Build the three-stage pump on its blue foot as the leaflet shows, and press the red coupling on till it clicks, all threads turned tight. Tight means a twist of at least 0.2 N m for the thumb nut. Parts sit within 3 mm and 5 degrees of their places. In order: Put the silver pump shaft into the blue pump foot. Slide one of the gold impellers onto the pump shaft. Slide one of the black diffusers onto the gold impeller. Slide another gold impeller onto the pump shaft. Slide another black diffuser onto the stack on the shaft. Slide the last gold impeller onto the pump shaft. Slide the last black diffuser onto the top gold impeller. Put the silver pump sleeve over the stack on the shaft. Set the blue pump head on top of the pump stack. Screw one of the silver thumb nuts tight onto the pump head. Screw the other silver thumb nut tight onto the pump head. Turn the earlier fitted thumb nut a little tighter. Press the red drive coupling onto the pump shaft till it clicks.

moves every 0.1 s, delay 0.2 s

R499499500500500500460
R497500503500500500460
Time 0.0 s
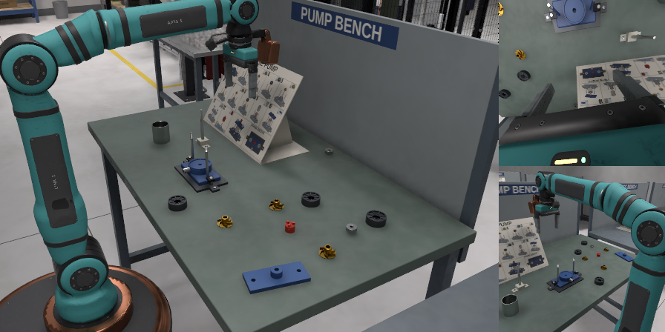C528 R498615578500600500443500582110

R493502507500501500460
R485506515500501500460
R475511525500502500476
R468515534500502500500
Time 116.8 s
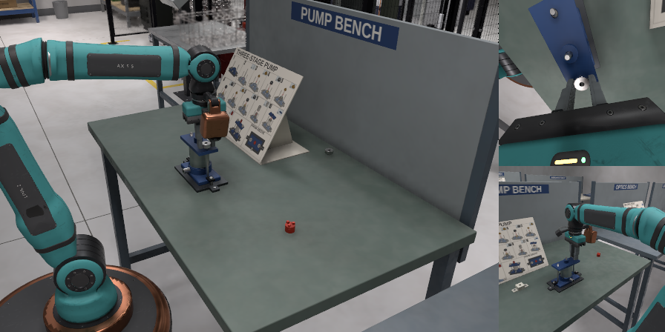C528 R475646549500600500596500529026

R499498500500568500500
R499498500500568500500
R499498500500564500500
R499498500500544500500
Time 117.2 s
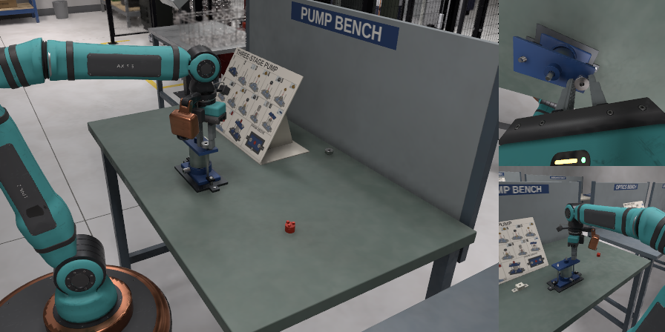C528 R475646549500600500580500440026

R499498500500522500500
hold
hold
hold
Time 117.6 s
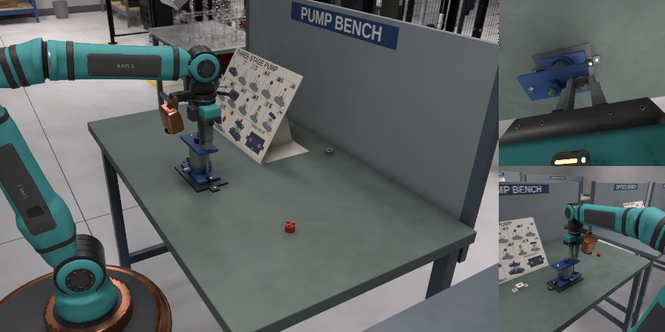C528 R475646549500600500551500414026

R499498500500500500510
hold
hold
hold
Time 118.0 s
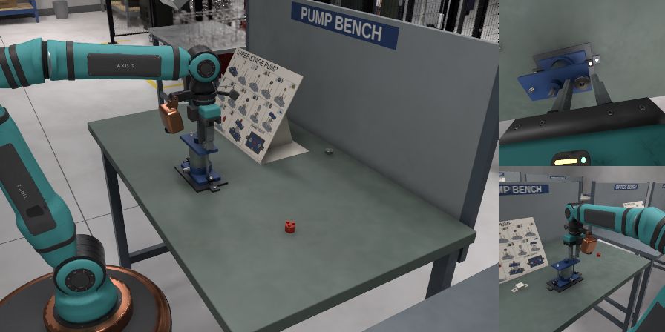C528 R474645549500600500551500414036

R500499499500496500500
R500499499500477500500
R499499499500455500500
R499499500500439500500
R499499500500433500500
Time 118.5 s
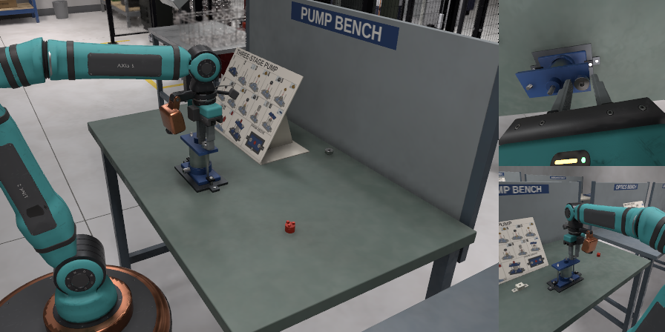C528 R475645549500600500563500422036

R499499500500432500500
R499499499501432500500
R499499499501432499500
R499499499500432499500
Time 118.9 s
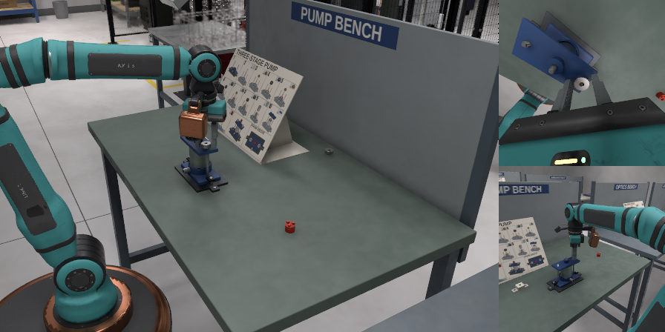C528 R475645549500600500600500492036

R499499500500432499500
R499499500500432500500
R499499500500432500500
R499499499500432500500
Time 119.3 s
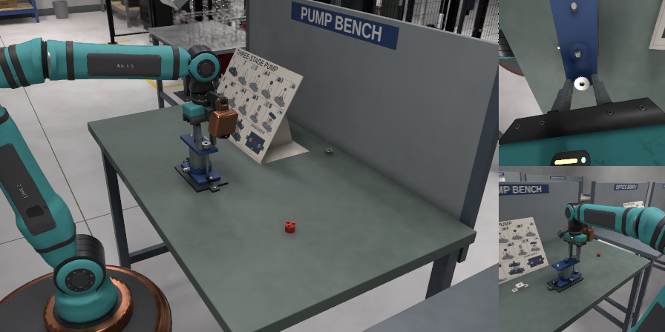C528 R475645549500600500572500569036

R499499499500432499500
R499499499500432500500
R499499500501432500500
R499499500501432500500
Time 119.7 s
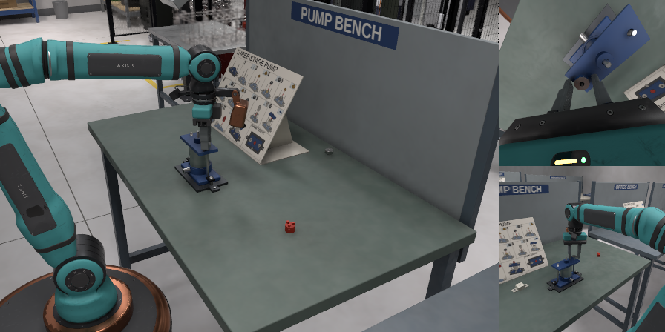C528 R475645549500600500497500600036

R499499499501433500500
R499499499500433500500
R500499499500432500500
R500499500500432500500
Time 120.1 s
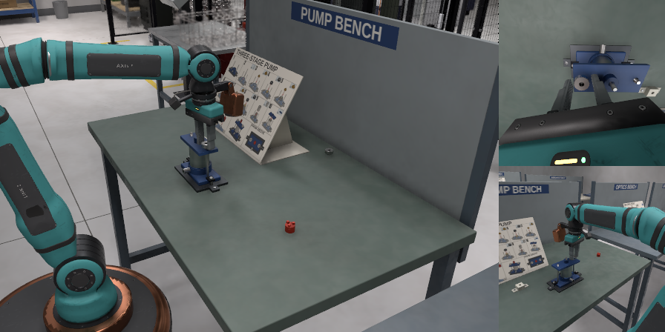C528 R474645549500600500424500565036

R499499500500432500500
R499499500500432500500
R499499499500432500500
R500499499500432500500
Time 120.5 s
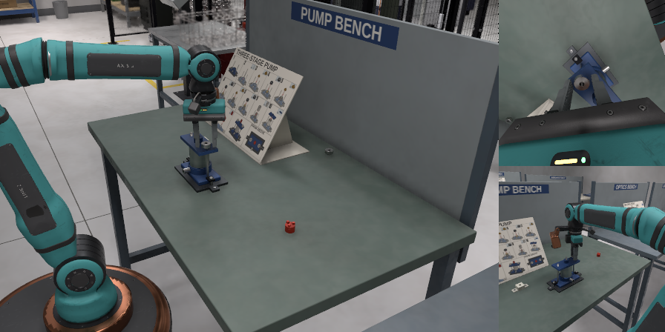C528 R475645549500600500401500487036

R499499499500432500500
R499499500500432500500
R499499500500432500500
R500500500500436500500
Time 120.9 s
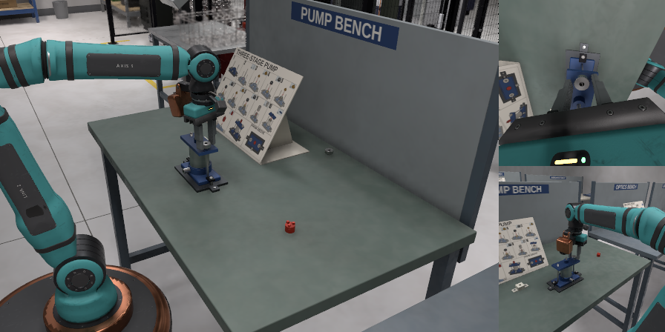C528 R475645549500600500444500417036

R500500499499456500500
R499499499499478500500
hold
R499499500500499500464
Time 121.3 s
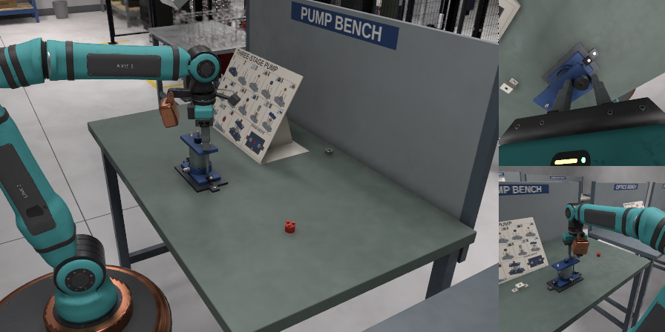C528 R475645549500600500509500400036

hold
hold
hold
R499499500500504500500
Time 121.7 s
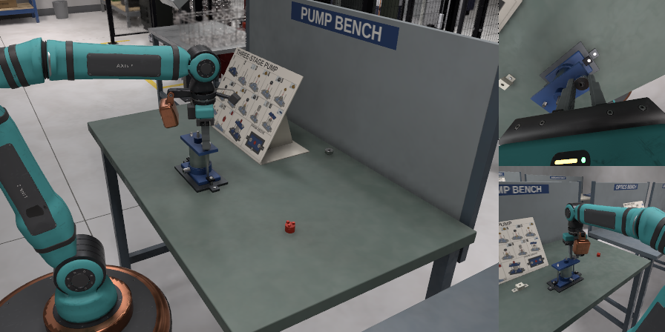C528 R475645549500600500511500401024

R499499499500523500500
R499499499500546500500
R499499499500562500500
R499499500500567500500
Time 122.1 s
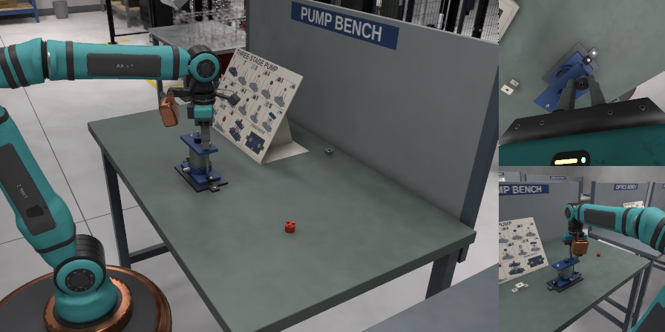C528 R475645549500600500496500400024

R499499500500567500500
R499499500500568500500
R499499499500568500500
R499499499500568500500
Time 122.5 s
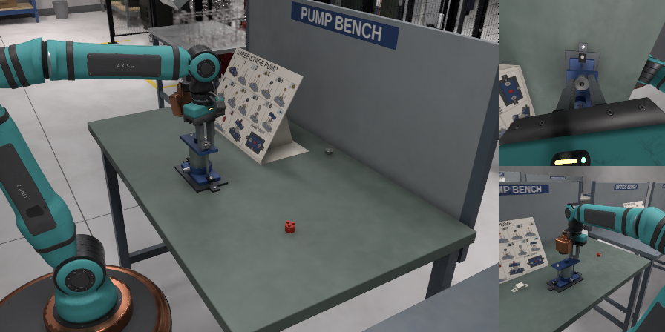C528 R475645549500600500425500434024

R499499499500568500500
R499499500500568500500
R499499500500568500500
R499499500500568500500
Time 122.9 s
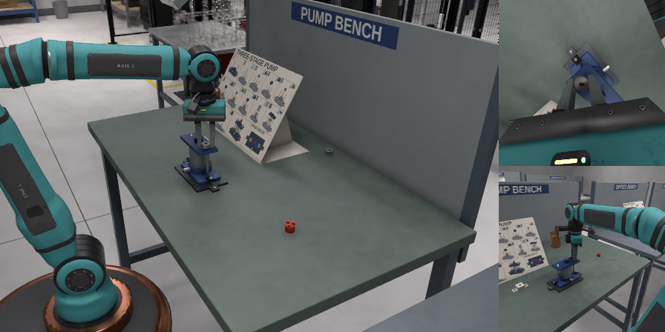C528 R475645549500600500401500512024

R499499500500568500500
R499499499500568500500
R499499499500568500500
R499499499500568500500
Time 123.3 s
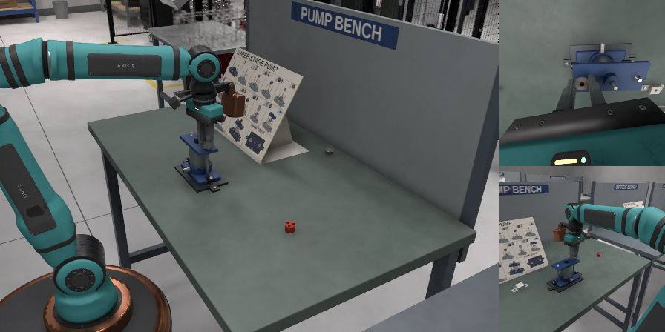C528 R475645549500600500443500582024

R499499500500568500500
R499499500500568500500
R499498500500568500500
R499498500500568500500
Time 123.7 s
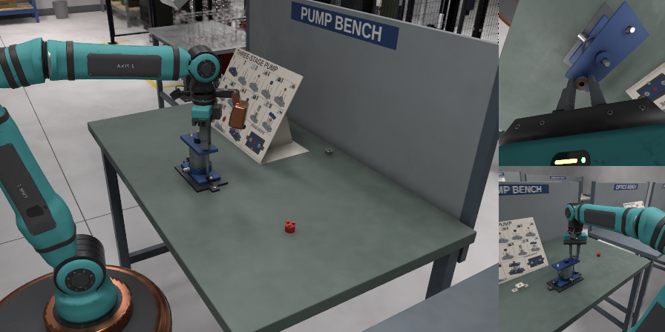C528 R475645549500600500523500597024

R499498499500568500500
R499498499500568500500
R499498499500568500500
R499498500500568500500
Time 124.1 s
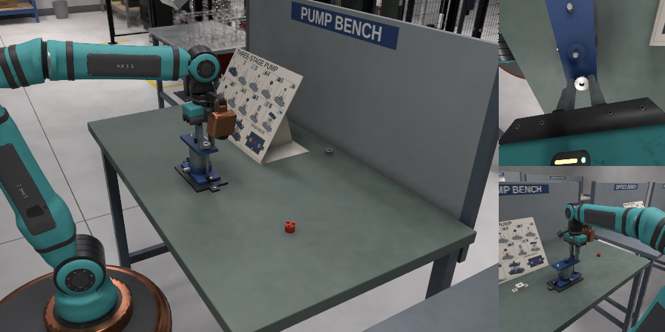C528 R475646549500600500588500548024

R499498500500568500500
R499498500500567500500
R499498500500567500500
R499498499500564500500
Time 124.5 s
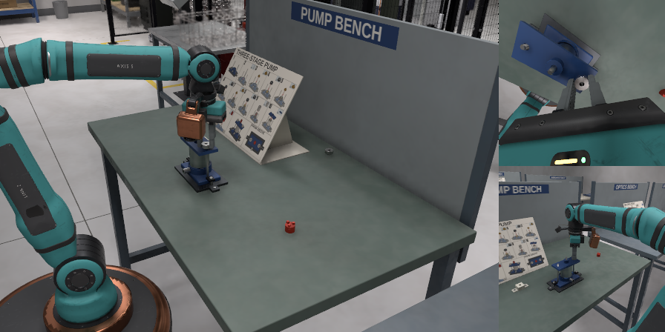C528 R475646549500600500594500467024

R499498499500545500500
R499498499500523500500
hold
hold
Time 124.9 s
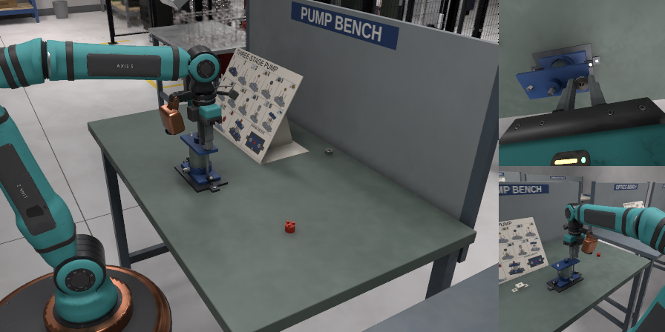C528 R475646549500600500553500415024

hold
R499498500500500500514
hold
hold
hold
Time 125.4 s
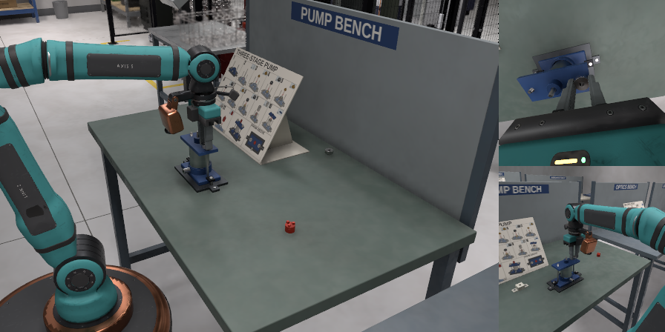C528 R475646549500600500550500414028

R500498499
R499492499
R501484500
R510476502501498498500
R523473503503495496508
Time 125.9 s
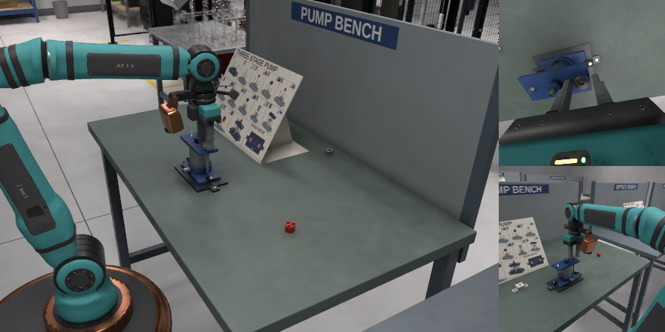C528 R475644549500600500550500414038

R541482506505492493500
R553495508506490491500
R561506509507489490500
R563508509508489489500
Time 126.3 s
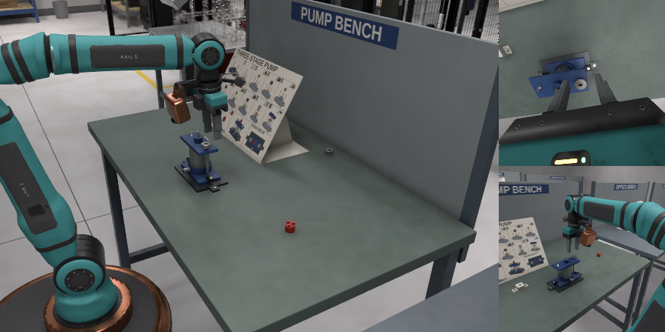C528 R482637550504600503555500416046

R564509509508489489500
R563508510509488489500
R563509511509489490500
R562510513509489491500
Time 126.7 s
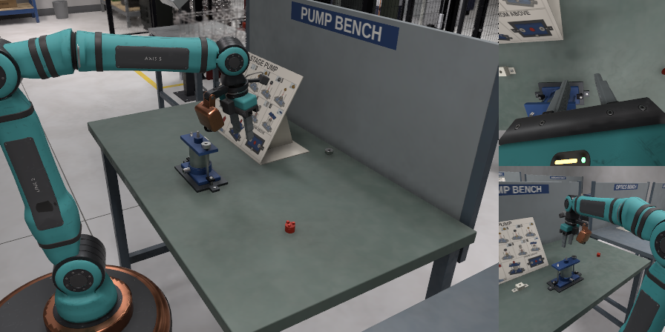C528 R504639554515598513566500424046

R561511517508491492500
R560512521507492493500
R557513526506493494500
R555515531506494495500
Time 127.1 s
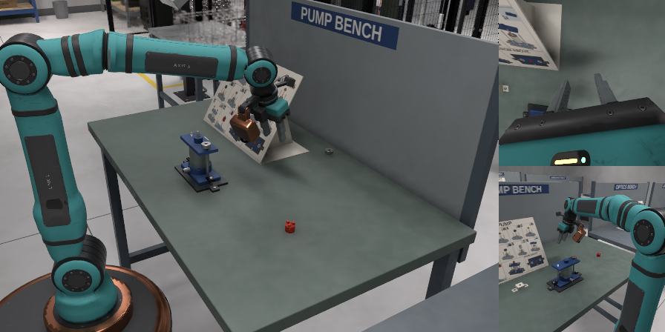C528 R526643558522594526575501434046

R551517536504496496500
R548518540503498497500
R544518543
R542519545
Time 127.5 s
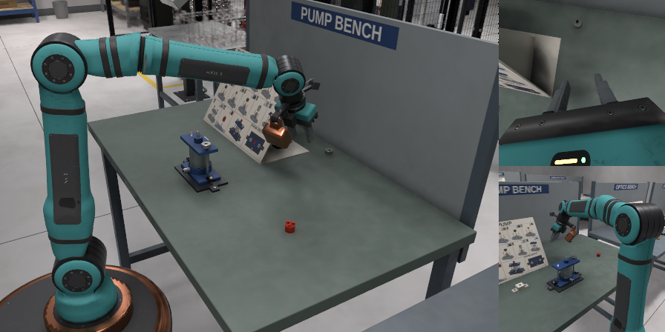C528 R546648568525591534580500440046

R538519544
R533520541
R524520535
R517521528
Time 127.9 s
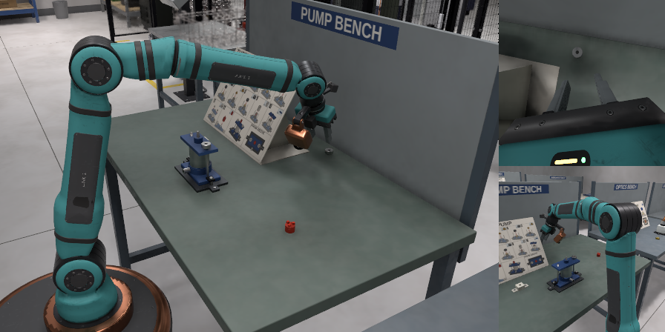C528 R562655584525590535580500441046

R511518522501499499500
R507515516
R503509509
hold
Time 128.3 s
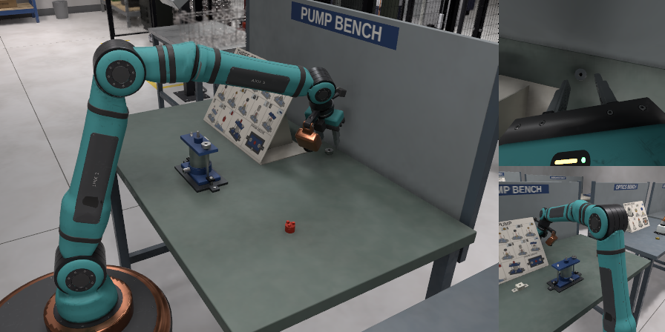C528 R570663595526590535581500441046

hold
hold
hold
hold
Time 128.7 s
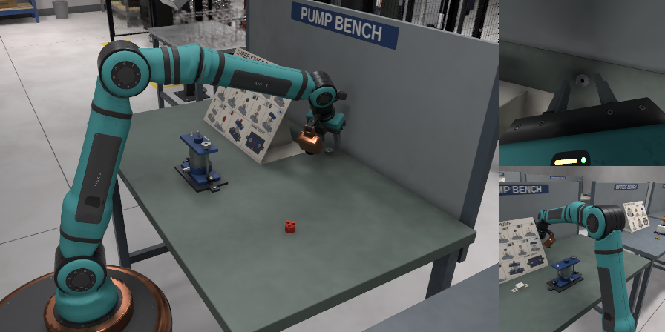C528 R571666597526590536581500441046

hold
R499498501
R498498501
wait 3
R499503500
R499507500
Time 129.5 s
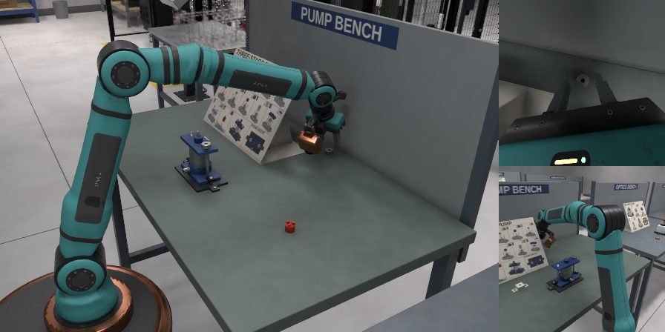C528 R570666597526590536581500441046

R499514501
R498517501
R498517501
R498513500
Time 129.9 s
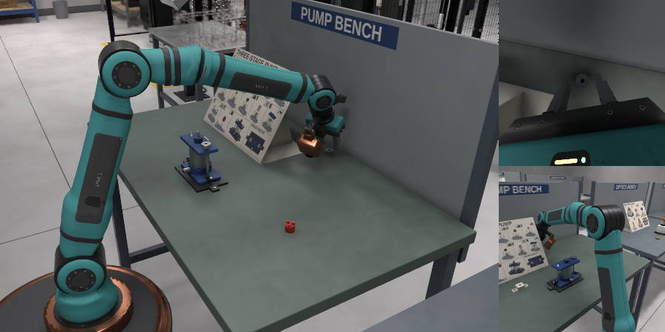C528 R570669597526590536581500441046

R499507500
hold
hold
R499498500500500500460
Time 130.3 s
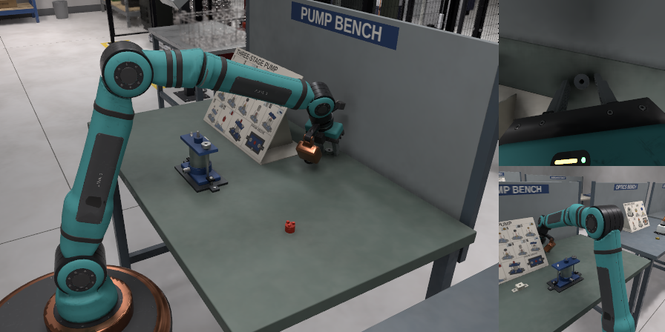C528 R570674597526590536581500441046

R499498500500500500460
R499499500500500500462
hold
hold
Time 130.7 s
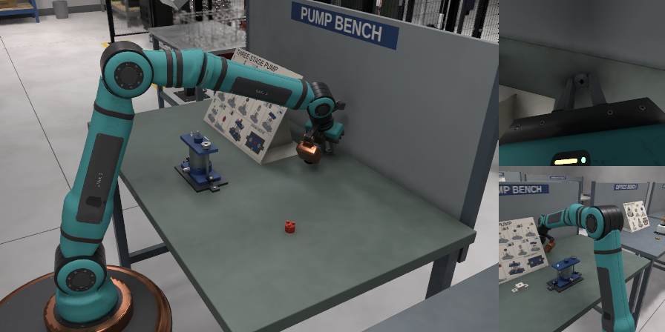C528 R570674597526590536581500441026

hold
R498492500
R497483498
R493469491500495500500
R487459482500489500500
R480458469500480500500
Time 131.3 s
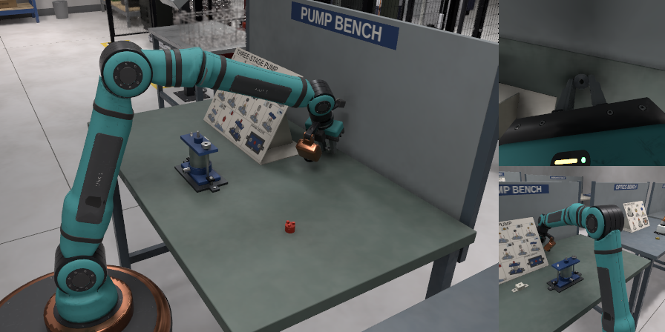C528 R570671597526590536581500442025

R475463459500473500500
R472467453500468500500
R470469451500465500500
R467470453500461500500
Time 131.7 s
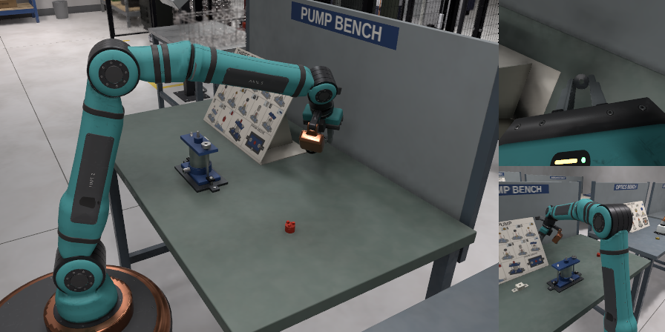C528 R563657586516590541593500463025

R463470456500456500500
R460472461499450500500
R457474467499446500500
R456478475499444501500
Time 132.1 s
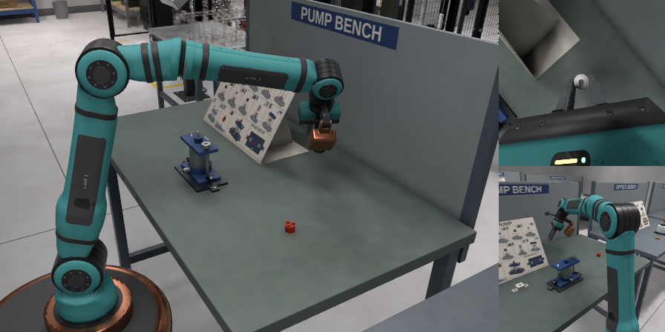C528 R550646568492590543598499519025

R455480482500443501500
R456484488500443501500
R456485491500442501500
R456487495499442501500
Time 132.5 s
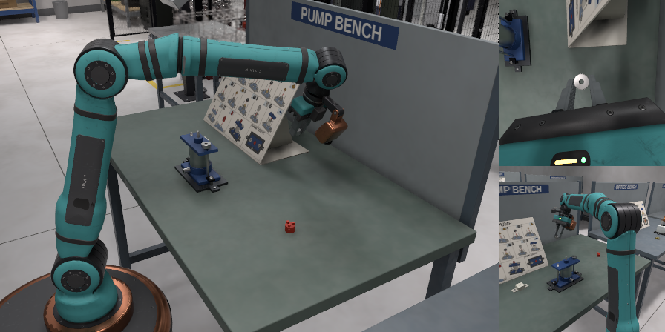C528 R537639560470590531570499571025

R457488497499442501500
R457489500499443500500
R458491501499443500500
R458492502499443500500
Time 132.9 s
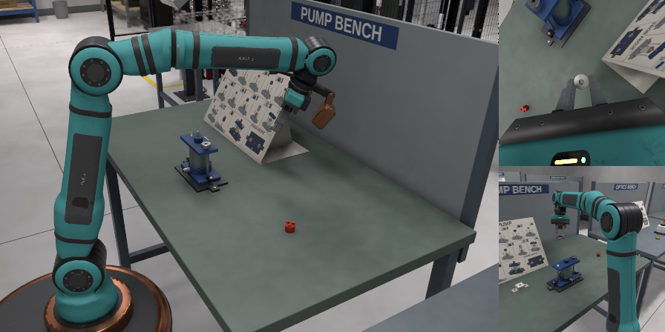C528 R522635558457590504507499600025

R459493503500443500500
R459494504500444500500
R460495505500444500500
R461496507500444500500
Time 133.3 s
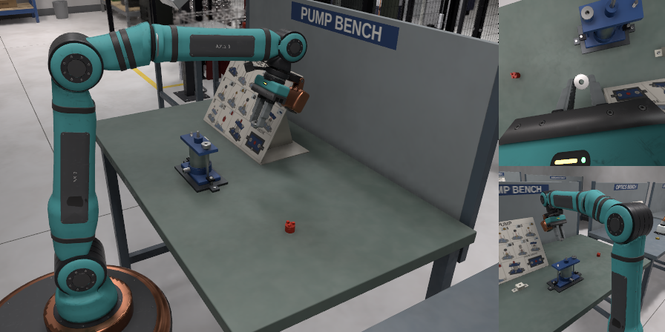C528 R508633559465590475441500581025

R462497508500444500500
R462499509500444500500
R462500509500444500500
R462501510500443500500
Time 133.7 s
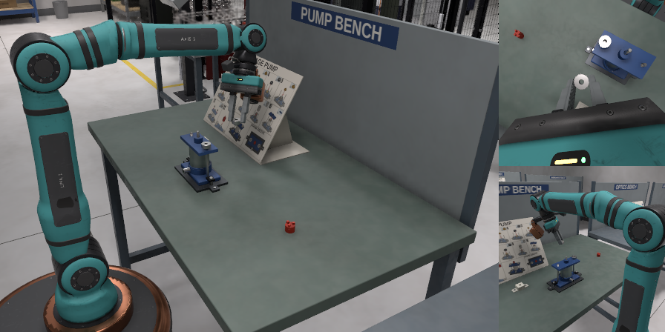C528 R494632562489590457403500525025

R463502511501443500500
R464502511501444500500
R464502511501444500500
R463503511500444500500
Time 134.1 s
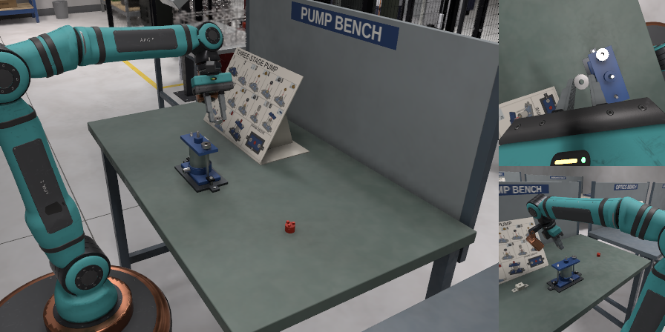C528 R481633565520590460410500456025

R464504511500444500500
R466507511501448500500
R470510510501454501500
R479514507501468501500
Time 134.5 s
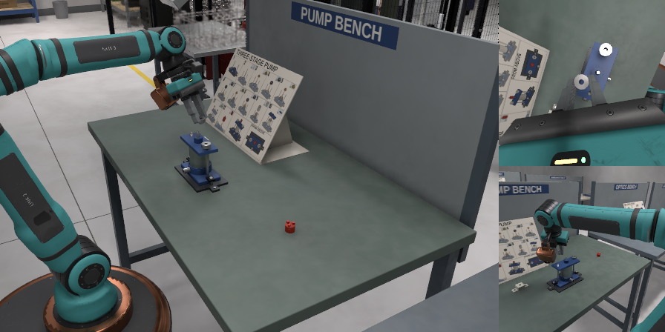C528 R468635569540589481459500409025

R488516503501483501500
R496512501500494500500
hold
R499500500500500500500
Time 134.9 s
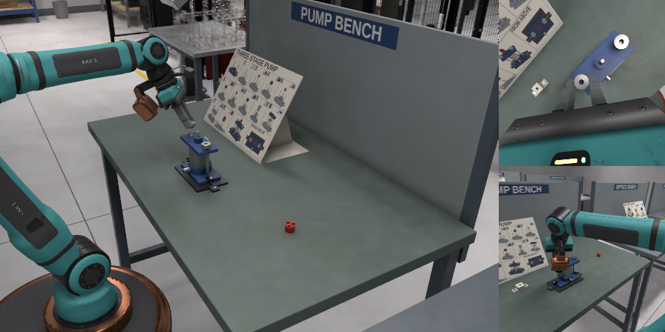C528 R462640572544590498494500400025

hold
hold
hold
hold
R500500499
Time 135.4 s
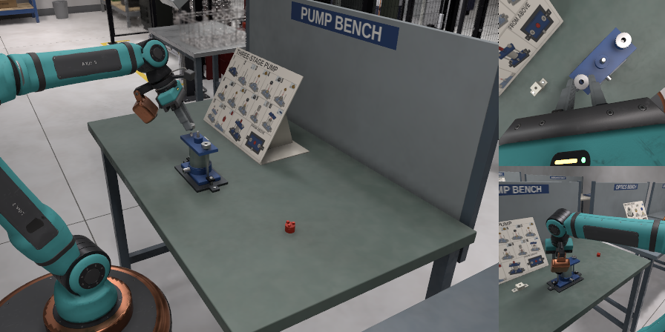C528 R461640572544590498494500400025

hold
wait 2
R500503500
R500507500
R500510500
